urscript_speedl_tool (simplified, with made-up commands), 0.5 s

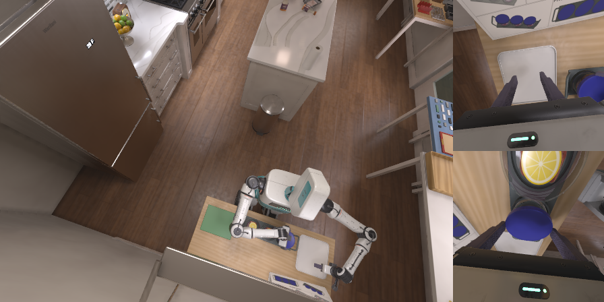R 581 1551 -70, 45 88 -17, 34 1 94, 124. L 778 1491 -244, 0 100 1, -96 0 29, 62. Base. Camera 1704, 7 92 38, 100 -8 0

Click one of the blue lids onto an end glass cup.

right: speedl(in_tool([0.013, 0.000, 0.022, 0.00, 0.00, 0.00]), a=5)
right: rq_move(50)
left: speedl(in_tool([0.000, 0.000, 0.000, 0.00, 0.00, 0.00]), a=5)
left: rq_move(132)
set_base([0.000, 0.000, 0.000])
